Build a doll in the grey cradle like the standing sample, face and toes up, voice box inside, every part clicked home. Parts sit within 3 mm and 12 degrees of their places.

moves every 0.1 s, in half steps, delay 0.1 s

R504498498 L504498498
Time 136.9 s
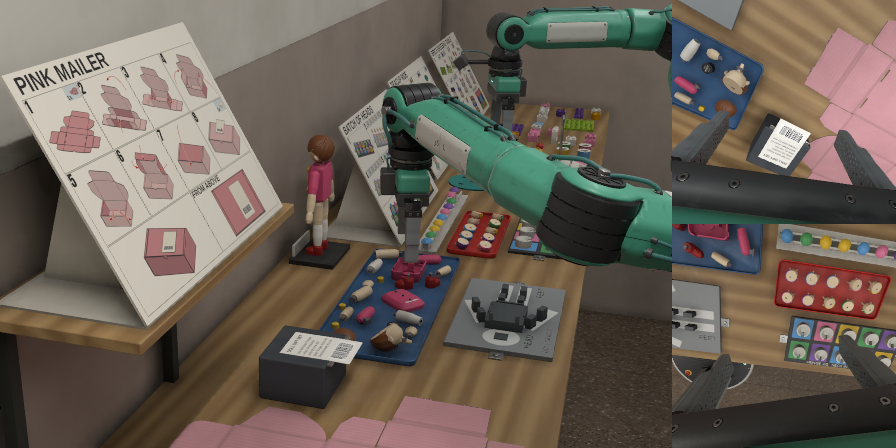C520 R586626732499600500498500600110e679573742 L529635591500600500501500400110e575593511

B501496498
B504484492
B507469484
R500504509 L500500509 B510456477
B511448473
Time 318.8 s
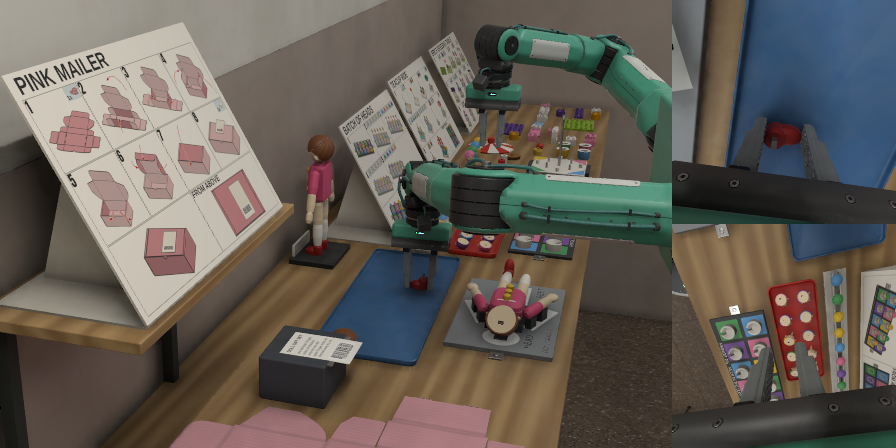C520 R583633737500600500405500530023e656596790 L543691679499599490403501524036e558616594

L502502499
L502506499
L503510498501500502500
L503508498
hold
L502500499500500500510
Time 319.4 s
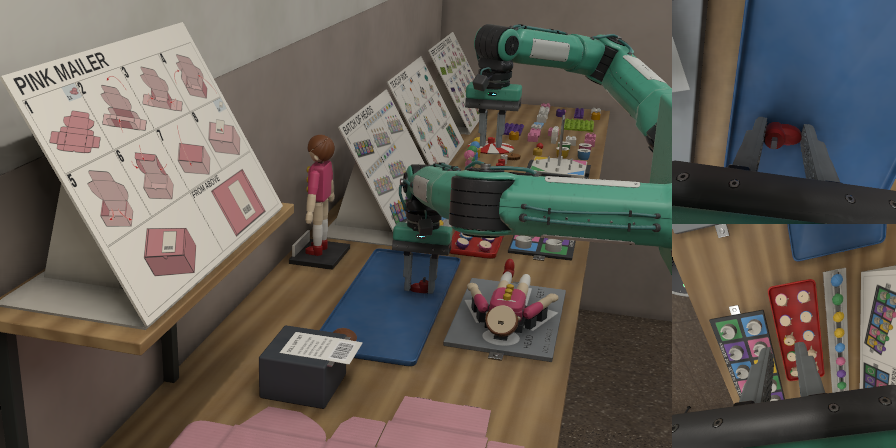C520 R583633737500600500405500530023e656596790 L543693679498600490403500524036e558617594

L502500499500500500505
hold
hold
hold
hold
R491500482493488497507 L502480496
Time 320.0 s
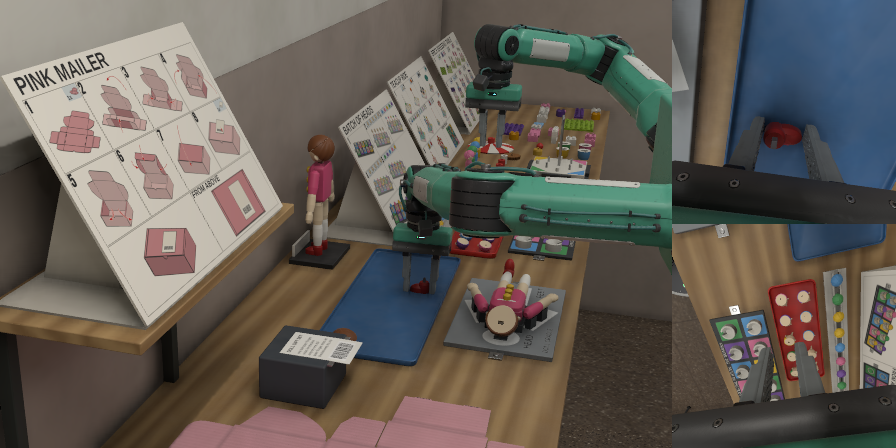C520 R583633737500600500405500530023e656596790 L543693679498599490403500524041e558617594

R476502460486474493500 L502460489
R456506433478456488500 L505442461503500501500
R440510413470438484500 L514436426e486456421
R429512396464426478500 L519436401503500498500e488452398
R427512393461422478500e361480438 L522440388e495458386
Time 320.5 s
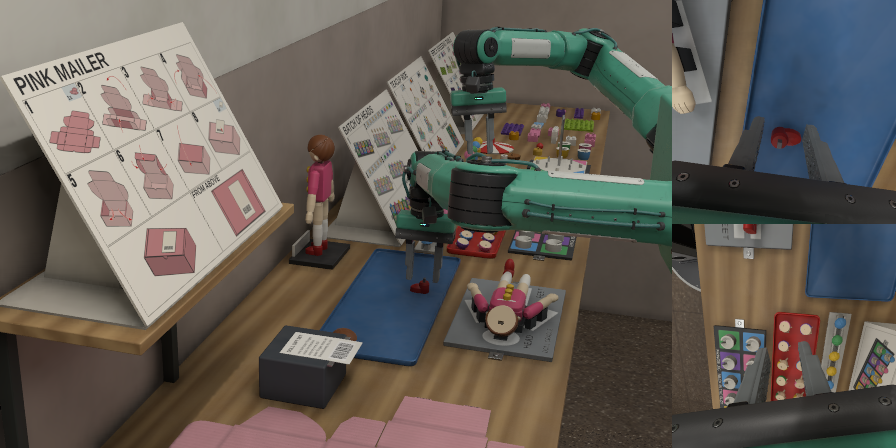C520 R572635723514598484401513491030e635589783 L545681669497600492403500524041e556608578

R427514393460422479500e355498425 L525444381502500499500e502466379
R428514394458422480500e353514412 L525442381502498499500e508466375
R431528399460422479500e356534401 L527442381503500498500e518470378
R434540407462426479500e366546392 L524442381e526474380
R447552423468440485500e390554398 L524444381502500499500e534478377
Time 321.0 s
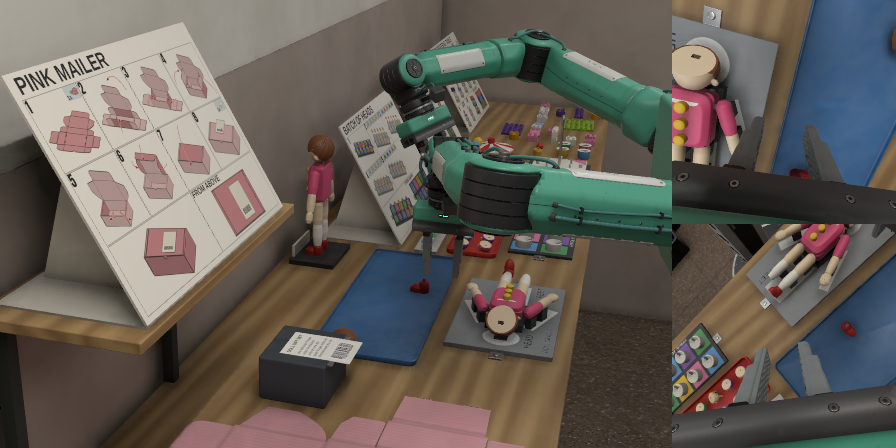C520 R552641696550583474436514424030e598594760 L550666638498600495403499524041e559599546

R458558439475452488500e418556412 L524444381502500499500e543480380
R471560459483464492500e438552428 L527442381503500498500e553482381
R479562468487474494500e454548442 L526442383e560486384
R485564477491482497500e466546453 L524442381e568488388
R489568483493486497500e470546458 L524442381502500499500
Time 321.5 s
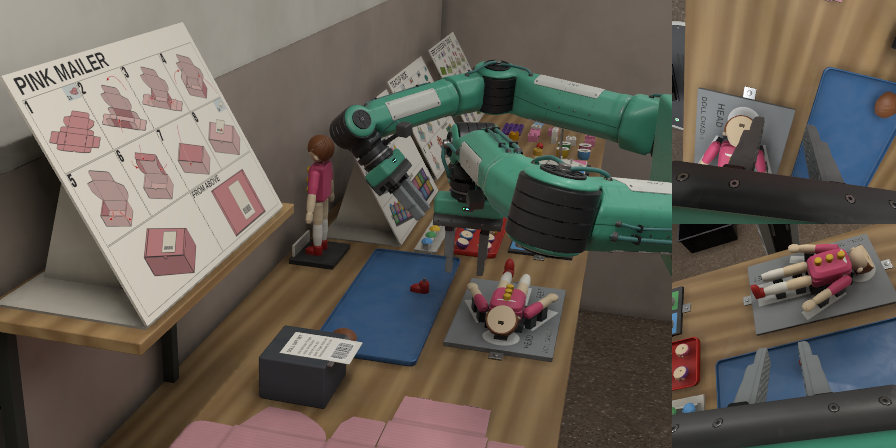C520 R542657682566573480469502405030e583607742 L556652608498600497403499524041e574594514

R493570490496490498500e478546467 L526442383503500498500
R496572493496492498500e487544473 L524444384
R498574497e491544479 L523446389501500497500
R501572497e493540483 L521450400502500499500
R501562502e497534488 L517462424
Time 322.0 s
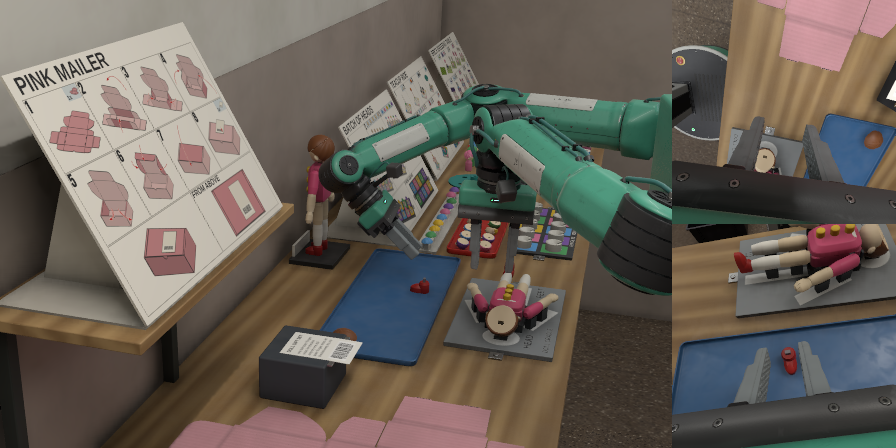C520 R540676680569570483476500403030e580618737 L562637577500600500403500524041e597595490

R502548503e494530487 L512476449
R501526502e496516491 L505486475499500498500
R501508502
hold
hold
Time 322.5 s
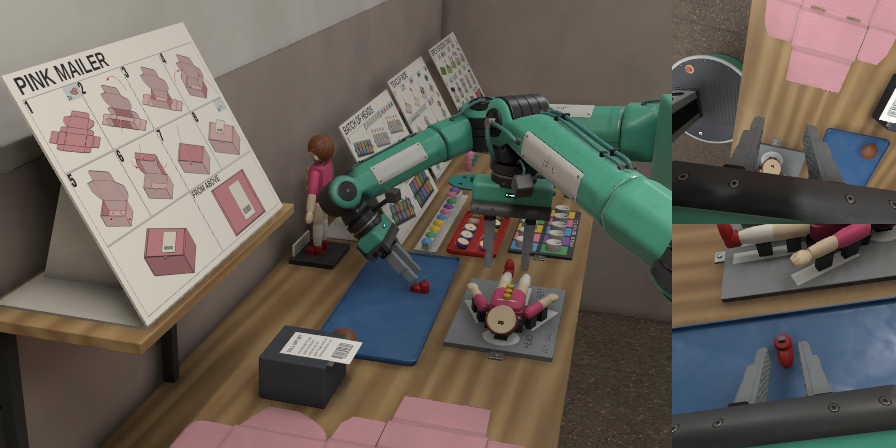C520 R540685680569571483476500403030e579621735 L563633568500600500403500524041e603597485

hold
hold
R504496502 L502498503
R503496505 L503498505
R502498503
hold
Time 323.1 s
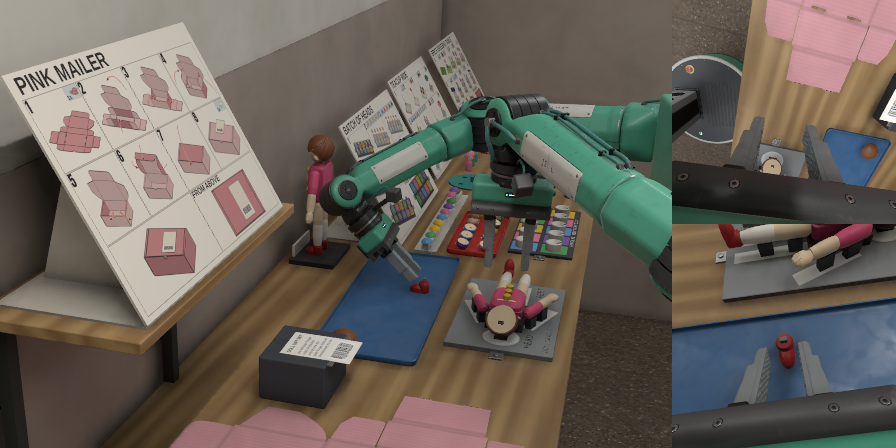C520 R540685680569571483476500403030e580621736 L563633568500600500403500524041e602597486

hold
hold
R513508498
R523520495499500503500
R527524494
R526522495
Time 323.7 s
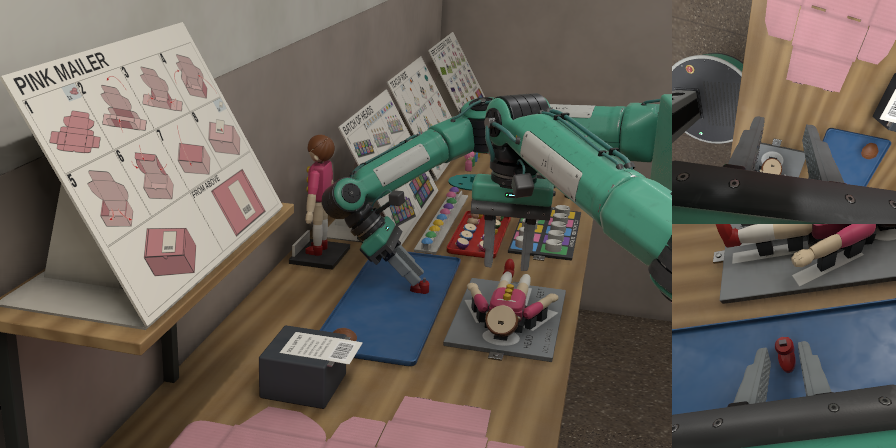C520 R543688679568571483476499403030e581623738 L563633568500600500403500524041e602597486

R516514499500502500500
hold
hold
R503498501500500500470
hold
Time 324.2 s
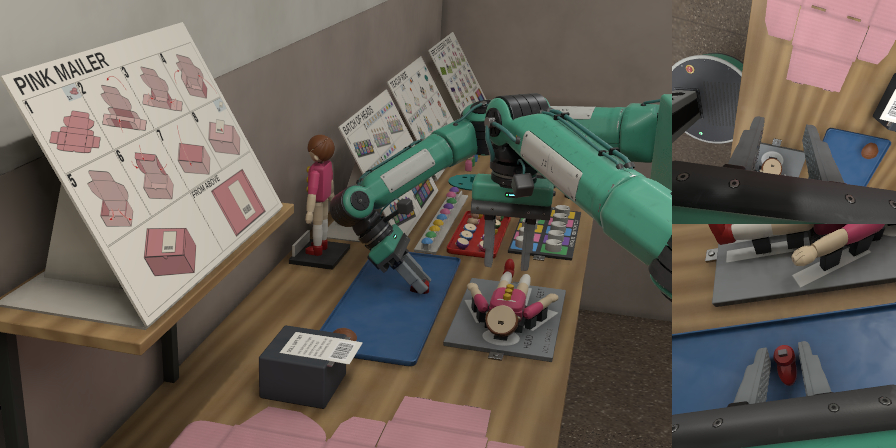C520 R545690679568571482475499403030e581624739 L563633568500600500403500524041e602597486

hold
hold
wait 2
R506480501501502502500
R513462501509508506500e505466516
R534456501531526518500
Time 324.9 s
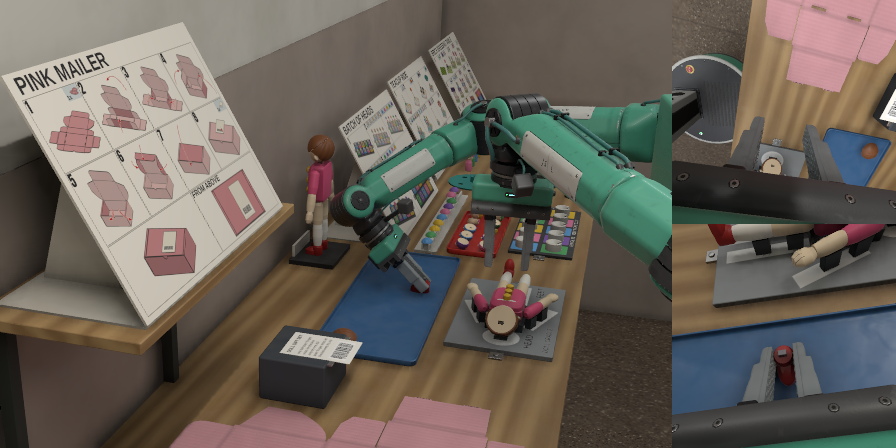C520 R546688679567572482474500403019e582620741 L563633568500600500403500524041e602596486

R560462504552544528500
R575466505564554535500
R578468506566556538500e529400526
R577468507567556537500
R577466507567558537500
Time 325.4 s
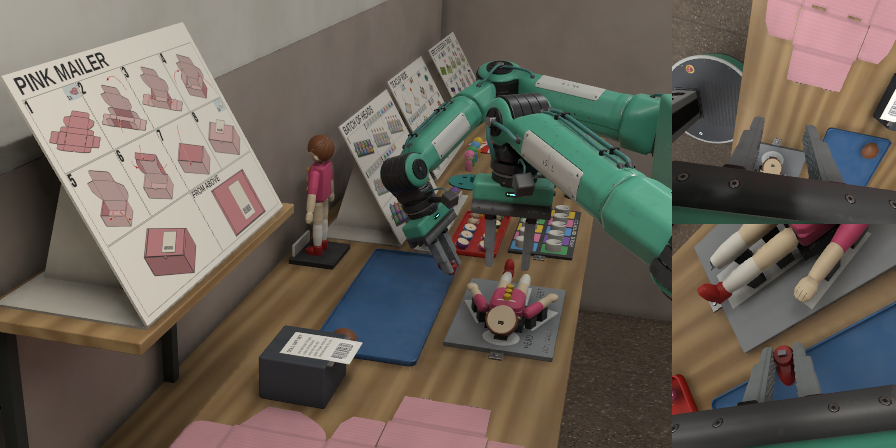C520 R562679679540592501433530432019e590596751 L563633569500600500403500524041e602597486

R578464509567558537500
R580462509569558539500e489408433
R581464511569558539500e482412411
R583468510567556537500e477424393
R578488509564554535500e469452384
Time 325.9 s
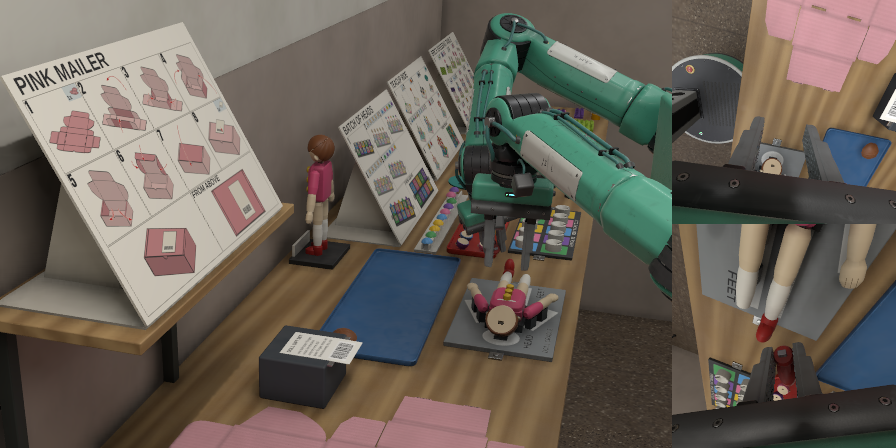C520 R583670681519588543403523495019e588573733 L563633568500600500403500524041e602596486

R569512507556548530500e463482383
R549542506539534520500
R529560505522518512500
R514560503508508504500
R506548501e480548494
